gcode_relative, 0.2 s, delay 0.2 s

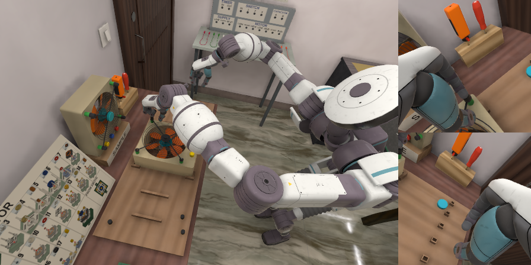R 619 -490 1017, -1 -1 -100, 94 -35 0, 13, tips 22 34 153, 23 82 154, 9 54 93. L 857 -300 970, -6 -12 -99, -81 58 -2, 12, tips 22 -34 154, 23 -80 155, 9 -54 93. Base. Camera 860 443 1697, -20 -64 -74, -98 17 11

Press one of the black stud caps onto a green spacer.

T1 G91 G1 X0.0 Y0.0 Z0.0 A0.0 B0.0 C0.0 S13.5
T2 G91 G1 X-0.5 Y0.6 Z0.5 A0.0 B0.0 C0.0 S13.5
T2 M100 (index) 0.8 1.2 -1.3
